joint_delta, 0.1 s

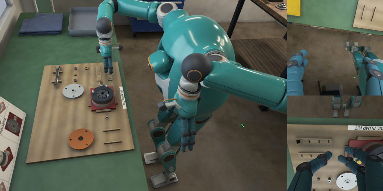R joints 80 61 -59 124 91 -93 -10, 370 -151 103, -2 3 -100, 2 100 3, 21, tips 0 -16 146, 12 31 147, -12 13 147. L joints 95 128 -61 134 -57 96 -59, 233 399 265, 1 0 -100, 0 -100 0, 126, tips 0 75 145, 12 -74 147, -12 -74 147. Torso joints 471. Base. Camera 498 779 822, -25 -67 -69, -96 28 7

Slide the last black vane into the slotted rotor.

R442591509544484525267501t500501500i500500500m500500500
